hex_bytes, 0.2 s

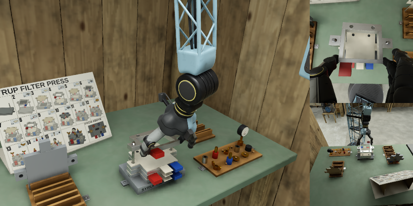R 57 472 735, -22 90 38, 84 -2 54, 120, tips 0 -74 176, 30 95 177, 0 69 178, -30 95 176. Base. Camera 1481, 2 40 91, 100 -6 0

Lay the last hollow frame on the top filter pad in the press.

7857FD8FB8008008004FC800800800800800800800800800800800800800800800
